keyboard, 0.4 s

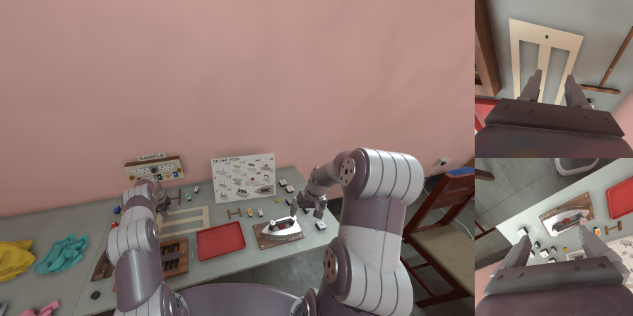R 288 614 372, 0 100 0, -100 0 2, 94. L -411 827 508, 0 100 0, -23 0 97, 47. Base. Camera 910, 0 64 77, 100 0 0

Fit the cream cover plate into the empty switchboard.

R> a1 L> d19 s7 e1
